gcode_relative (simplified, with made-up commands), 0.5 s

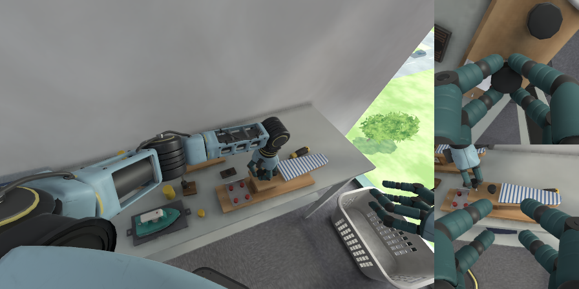R 433 -252 1155, 55 65 -53, 76 -65 0, 26, tips 19 -21 131, 19 21 131, -19 21 131, -19 -21 131. L 513 19 949, -1 -1 -100, -28 -96 1, 3, tips 19 9 131, 19 -11 131, -19 -11 131, -19 11 131. Base. Head 23 52. Camera 123 27 1569, 57 24 -79, 39 -92 0

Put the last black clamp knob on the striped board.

T1 G91 G1 X0.0 Y0.0 Z0.0 A0.0 B0.0 C0.0 S25.3
T2 G91 G1 X0.2 Y-0.7 Z-10.4 A0.0 B0.0 C0.0 S0.0
